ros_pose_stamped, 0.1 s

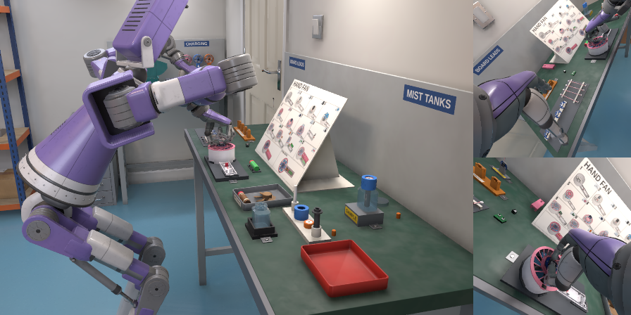R 392 14 63, 8 -9 -99, 100 1 8, 6, tips 18 32 106, 18 60 108, 7 46 63, -10 43 56. L 339 401 187, 0 0 -100, -82 57 0, 96, tips 15 12 123, 21 -106 124, 4 -106 125, -13 -107 122. Base. Camera 116 -1382 480, 22 93 -31, 97 -23 -1
right_pose: {position: {x: 0.3916, y: 0.0141, z: 0.0628}, orientation: {x: 0.703, y: 0.709, z: -0.005, w: 0.059}}
right_gripper: {position: 0.0063}
right_thumb: {thumb_x: 0.0177, thumb_y: 0.0316, thumb_z: 0.1059}
right_index: {index_x: 0.0184, index_y: 0.0602, index_z: 0.1079}
right_middle: {middle_x: 0.0066, middle_y: 0.0455, middle_z: 0.0627}
right_ring: {ring_x: -0.0099, ring_y: 0.0427, ring_z: 0.0556}
left_pose: {position: {x: 0.3390, y: 0.4008, z: 0.1868}, orientation: {x: 0.464, y: -0.886, z: 0.001, w: 0.000}}
left_gripper: {position: 0.0960}
left_thumb: {thumb_x: 0.0150, thumb_y: 0.0120, thumb_z: 0.1231}
left_index: {index_x: 0.0211, index_y: -0.1057, index_z: 0.1242}
left_middle: {middle_x: 0.0040, middle_y: -0.1062, middle_z: 0.1253}
left_ring: {ring_x: -0.0126, ring_y: -0.1069, ring_z: 0.1215}
base: {forward: 0.0000, left: 0.0000, turn_left: 0.000}

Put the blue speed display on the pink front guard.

right_pose: {position: {x: 0.3923, y: 0.0120, z: 0.0728}, orientation: {x: 0.703, y: 0.709, z: -0.004, w: 0.059}}
right_gripper: {position: 0.0171}
right_thumb: {thumb_x: 0.0167, thumb_y: 0.0216, thumb_z: 0.1059}
right_index: {index_x: 0.0174, index_y: 0.0692, index_z: 0.1080}
right_middle: {middle_x: 0.0066, middle_y: 0.0445, middle_z: 0.0667}
right_ring: {ring_x: -0.0099, ring_y: 0.0417, ring_z: 0.0596}
